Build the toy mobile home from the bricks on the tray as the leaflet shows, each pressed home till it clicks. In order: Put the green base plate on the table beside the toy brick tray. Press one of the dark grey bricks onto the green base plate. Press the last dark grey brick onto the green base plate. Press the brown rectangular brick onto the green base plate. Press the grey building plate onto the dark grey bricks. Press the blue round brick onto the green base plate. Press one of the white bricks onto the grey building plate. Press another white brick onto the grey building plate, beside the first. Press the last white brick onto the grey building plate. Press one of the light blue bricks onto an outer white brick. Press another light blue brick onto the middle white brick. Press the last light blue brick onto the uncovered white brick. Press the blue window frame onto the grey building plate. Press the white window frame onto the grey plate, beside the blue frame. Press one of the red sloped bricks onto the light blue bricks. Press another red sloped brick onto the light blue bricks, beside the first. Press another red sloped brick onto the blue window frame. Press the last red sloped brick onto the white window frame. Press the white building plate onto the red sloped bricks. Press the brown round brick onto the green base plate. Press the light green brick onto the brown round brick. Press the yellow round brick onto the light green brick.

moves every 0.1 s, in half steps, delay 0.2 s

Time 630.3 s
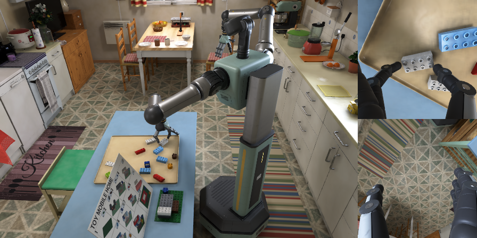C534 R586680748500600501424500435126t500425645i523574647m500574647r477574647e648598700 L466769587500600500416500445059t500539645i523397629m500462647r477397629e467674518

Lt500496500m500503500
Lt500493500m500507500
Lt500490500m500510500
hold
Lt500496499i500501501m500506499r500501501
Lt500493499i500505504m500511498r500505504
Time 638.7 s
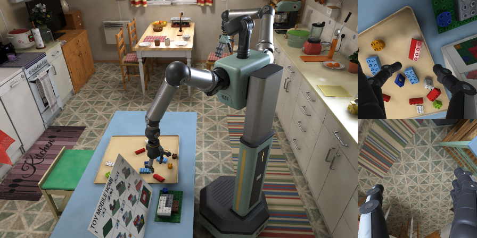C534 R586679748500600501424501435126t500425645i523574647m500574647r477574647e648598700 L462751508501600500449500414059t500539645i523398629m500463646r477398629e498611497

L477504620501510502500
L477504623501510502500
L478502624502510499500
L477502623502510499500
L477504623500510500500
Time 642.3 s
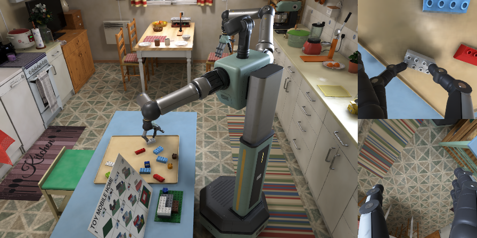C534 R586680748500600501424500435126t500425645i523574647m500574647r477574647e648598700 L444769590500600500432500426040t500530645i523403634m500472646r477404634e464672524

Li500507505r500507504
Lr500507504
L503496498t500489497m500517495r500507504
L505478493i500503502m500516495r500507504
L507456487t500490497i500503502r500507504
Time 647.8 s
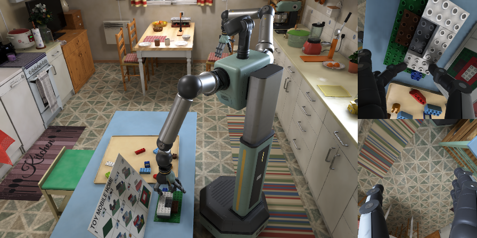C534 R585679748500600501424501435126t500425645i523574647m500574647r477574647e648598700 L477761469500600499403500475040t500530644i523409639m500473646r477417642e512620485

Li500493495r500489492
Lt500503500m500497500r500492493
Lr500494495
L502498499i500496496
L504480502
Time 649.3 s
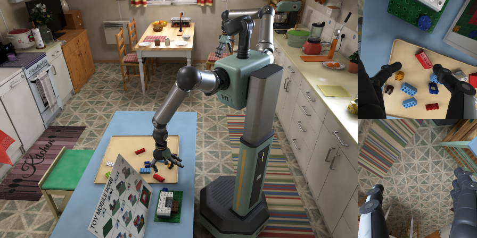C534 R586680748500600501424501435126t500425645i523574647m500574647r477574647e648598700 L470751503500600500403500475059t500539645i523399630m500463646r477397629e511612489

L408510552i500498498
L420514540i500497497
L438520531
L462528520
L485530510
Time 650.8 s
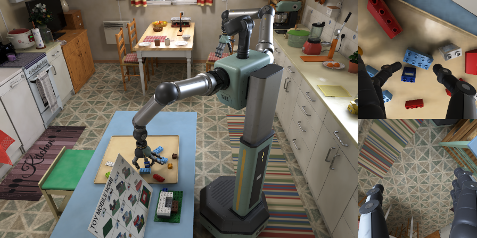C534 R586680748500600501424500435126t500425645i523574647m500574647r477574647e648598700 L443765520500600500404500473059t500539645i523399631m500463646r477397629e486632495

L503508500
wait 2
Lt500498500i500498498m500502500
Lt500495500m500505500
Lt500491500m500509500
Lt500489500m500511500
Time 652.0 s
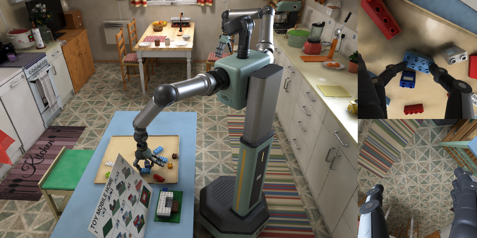C534 R586680748500600501424500435126t500425645i523574647m500574647r477574647e648598700 L443768520500600500404500472040t500530645i523402633m500473646r477399631e485635496

Li500505503r500506505
Li500504503r500507505
hold
Li500505503r500505503
L504498499i500502501m500518495r500506504
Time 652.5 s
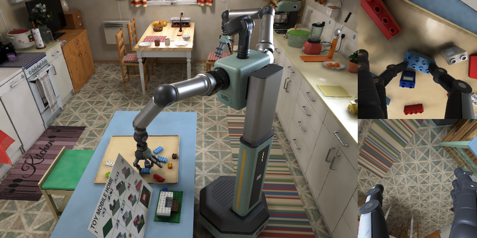C534 R586680748500600501424500435126t500425645i523574647m500574647r477574647e648598700 L443768520500600500404500472040t500530645i523409639m500473646r477409639e485635496

L508480497t500488497r500507504
L514458492i500502501m500517495
L539444479i500504502r500503502e530466486
L570444465500502500500r500503501e548454480
L594458451t500489497i500504502m500516495
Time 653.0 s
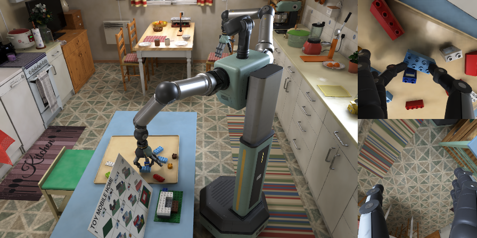C534 R585680748500600501424501435126t500425645i523574647m500574647r477574647e648598700 L445762519500600500404499472040t500530645i523413641m500473646r477417643e487631495

L604472441i500504502r500501500
L596480424500502500500r500503501
L581482406e551468490
L557482391i500503501
L537482379500502500500
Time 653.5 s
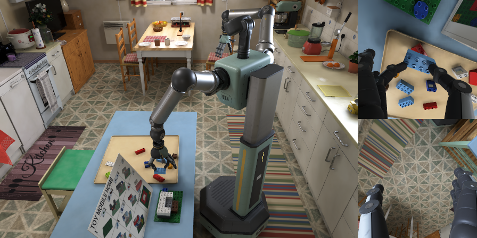C534 R586680748500600501424500435126t500425645i523574647m500574647r477574647e648598700 L469752503499600499404499474040t500530645i523419644m500473646r477420644e505615490

L519482378
L507484377500502500500
L502484371
L501488379
L503496391498502501500e483538485
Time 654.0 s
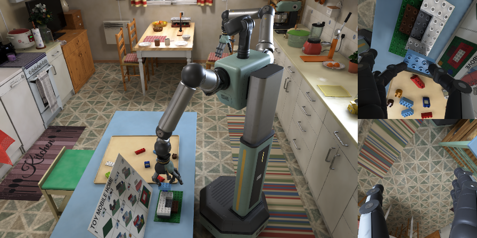C534 R586680748500600501424500435126t500425645i523574647m500574647r477574647e648598701 L476747470499600500403499475040t500530645i523421645m500473646r477421645e516609489

L503506413e482544484
L502516445
L502524470
L503518488
L502506496
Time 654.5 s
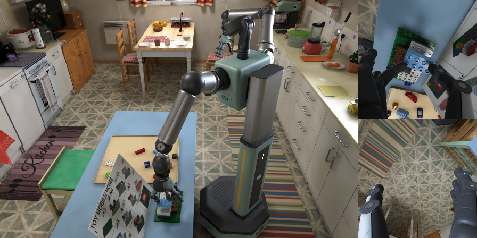C534 R586679748500600501424500435126t500425645i523574647m500574647r477574647e648598700 L476750446499600500403499476040t500530645i523421645m500473646r477421645e514618485

hold
hold
L503506500500500497500
L500514500
L500518500
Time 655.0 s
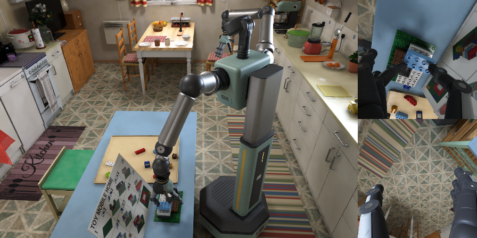C534 R586680748500600501424500435126t500425645i523574647m500574647r477574647e648598701 L476750445499600499403499476040t500530645i523421645m500473646r477421645e514619485

L502514499
L504514499
L504514499
hold
hold
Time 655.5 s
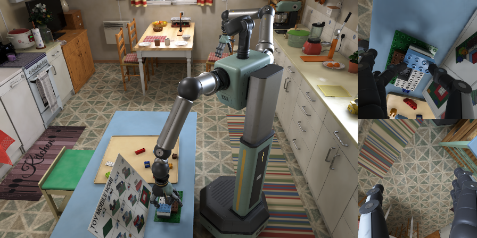C534 R586680748500600501424500435126t500425645i523574647m500574647r477574647e648598700 L475755445500600500403500476040t500530645i523421645m500473646r477421645e512622484

hold
L500502500500498500500
hold
L500502500500498500500
L500502500
L500508500
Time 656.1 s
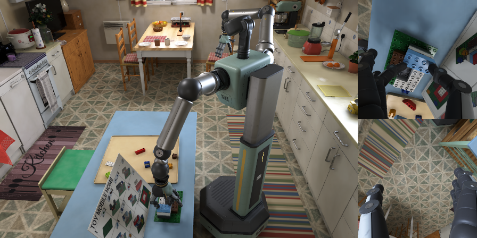C534 R586680748500600501424500435126t500425645i523574647m500574647r477574647e648598700 L475755445500600499403500475040t500530645i523421645m500472646r477421645e511623484

L503516500
L504520502
L504526502
L502532503
L501534504
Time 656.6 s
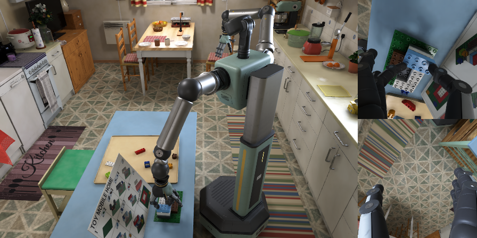C534 R586680749500600500424500435126t500425645i523574647m500574647r477574647e648598700 L475756445500600499403500474040t500530644i523421645m500473645r477421645e511624483

hold
L502530503
hold
hold
L501512502
L503498500i500501500m500516498
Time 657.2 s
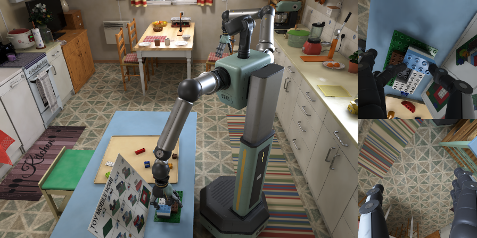C534 R586680749500600500424500435126t500425645i523574647m500574647r477574647e648598700 L475757445500600499403499474041t500530644i523421645m500472644r477421645e510625483

L503496500t500493499i500494497m500510499r500494497
Lt500501500i500486492m500501500r500486492
Lt500507501i500481489m500494501r500478486
Lt500508501i500482488m500493501r500484489
Li500487490r500488491
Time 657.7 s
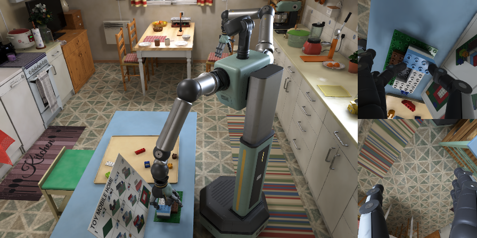C534 R585679748500600501424501435126t500425645i523574647m500574647r477574647e648598700 L475756445501600500403501475040t500529644i523417642m500472646r477417642e511624484

Lt500504500r500494495
Lt500501500m500499500
L503496500
L502478503
L504460512t500502500m500498500
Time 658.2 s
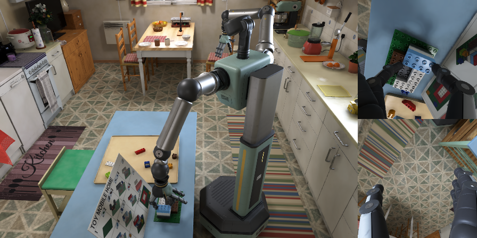C534 R586679748500600501424500435126t500425645i523574647m500574647r477574647e648598700 L475756445501600499403500475054t500537645i523398629m500465647r477398629e511623484

L502458542500502500500t500503500m500497500
L498464575500506500500
L495480601503508500500e494470518
L494494612503510500500e490484513
L492504616502512499500e479494512
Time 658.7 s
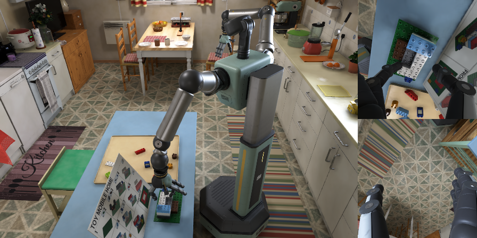C534 R586680748500600501424501435126t500425645i523574647m500574647r477574647e648598701 L474746457501600499403500478058t500539645i523398629m500463647r477398629e514612488

L493510617502514499500
L492510616501512502500
L492510616501512502500
L493510617502512499500
L495510616502512499500
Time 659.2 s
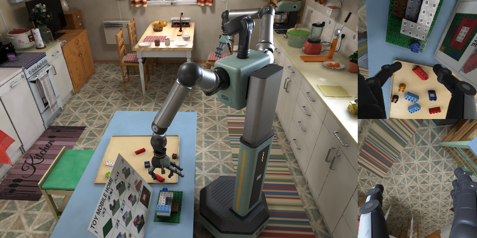C534 R586680748500600501424501435126t500425645i523574647m500574647r477574647e648598701 L471748489500600500401500489059t500539645i523398629m500463647r477398629e510609492

L493510617502514499500
L493510617500512500500e444544503
L494512615501512502500e439554507
L494514615501512502500e432562511
L496518598500508500500e430568515
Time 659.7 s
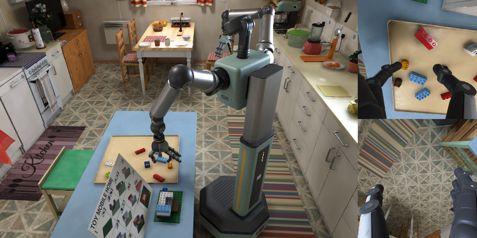C534 R586680748500600501424501435126t500425645i523574647m500574647r477574647e648598700 L468751518501600500400501499059t500539645i523398629m500463647r477398629e501613493

L495522578500504500500
L500528548
L501530524
L503520508
hold
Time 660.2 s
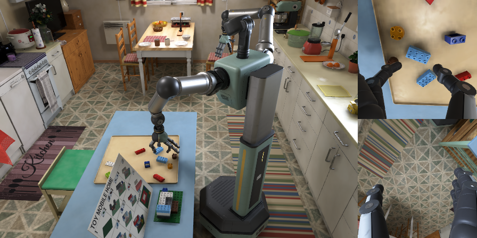C534 R585680748500600501424501435126t500425645i523574647m500574647r477574647e648598700 L466757543501600500400501506059t500539645i523398629m500463647r477398629e486629497

hold
hold
L503516500
L502532499
L503538498500498503500
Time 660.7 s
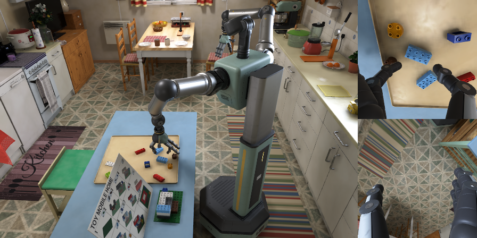C534 R586680748500600501424500435126t500425645i523574647m500574647r477574647e648598700 L466759544501600501400501506059t500539645i523398629m500463647r477398629e485630497

L503534498
L504526499
L504518499
L504510499
hold
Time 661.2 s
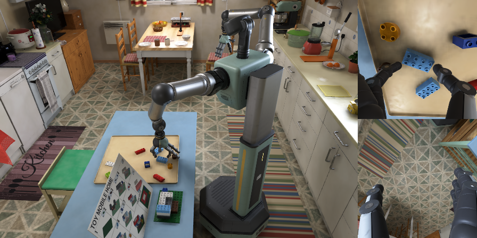C534 R586680748500600501424501435126t500425645i523574647m500574647r477574647e648598700 L466767543500600500400500505059t500539645i523398629m500463647r477398629e482635498

hold
Lt500498500m500502500
Lt500495500m500505500
Lt500491500m500509500
Lt500489500m500511500
Lt500498500m500503500
Lt500494499i500502502m500510498r500503503
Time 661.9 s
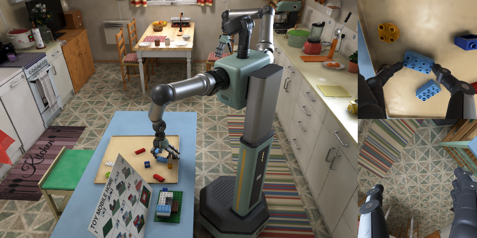C534 R586680748500600501424500435126t500425645i523574647m500574647r477574647e648598700 L466769543500600500400500505052t500536645i523398629m500466647r477398629e481636499

Lt500493498i500504504m500512497r500506505
Lt500492498i500505505m500513497
Lt500493498i500506505m500511497r500506505
Lt500492498i500506505m500513497r500506505
Lt500491498i500505504m500514496r500507505
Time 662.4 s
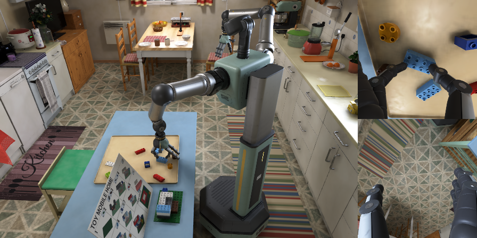C534 R586680748500600501424500435126t500425645i523574647m500574647r477574647e648598700 L466768543500600500400500505040t500530644i523400632m500473646r477402633e481636499

L502500499t500490498i500506504m500515496r500505503
L502486499t500489497i500504503m500517495
L502468493i500503502r500505503
L505454473500492500500i500505503r500507504
L507448451500478500500t500489498i500504502
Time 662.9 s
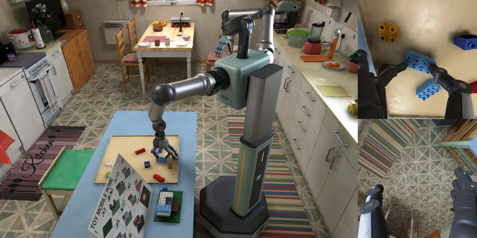C534 R585680748500600501424501435126t500425645i523574647m500574647r477574647e648598700 L466766543500600501400500505040t500530644i523408638m500473646r477410639e483633498

L508454433500460500500i500504502m500516496r500506503
L508464417500444500500i500504502r500505503
L508474410500436500500i500506503r500505502e546468481
L507480408500434500500e542480482
L507484408500436500500t500490497i500505502
